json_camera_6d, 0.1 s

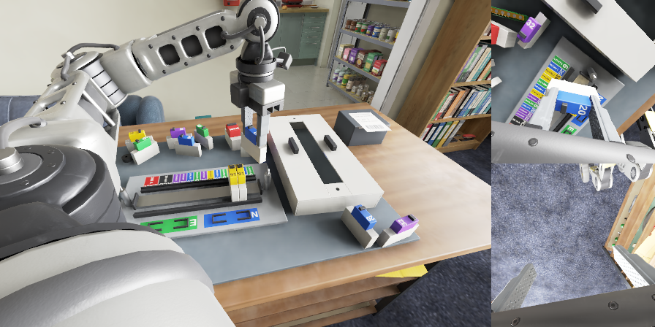R 430 204 -68, 0 77 64, -66 -48 58, 110. L 18 -63 467, 0 76 65, 54 54 -64, 42. Base. Head 49 40. Camera 412, 0 -77 -64
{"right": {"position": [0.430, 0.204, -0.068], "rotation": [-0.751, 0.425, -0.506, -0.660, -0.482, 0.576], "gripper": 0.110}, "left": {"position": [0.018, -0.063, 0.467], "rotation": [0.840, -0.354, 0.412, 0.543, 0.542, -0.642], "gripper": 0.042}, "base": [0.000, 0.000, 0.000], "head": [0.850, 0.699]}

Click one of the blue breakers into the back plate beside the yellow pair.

{"right": {"position": [0.430, 0.203, -0.068], "rotation": [-0.751, 0.425, -0.506, -0.660, -0.482, 0.576], "gripper": 0.110}, "left": {"position": [0.017, -0.055, 0.458], "rotation": [0.915, -0.261, 0.307, 0.403, 0.584, -0.705], "gripper": 0.029}, "base": [0.000, 0.000, 0.000], "head": [0.848, 0.699]}
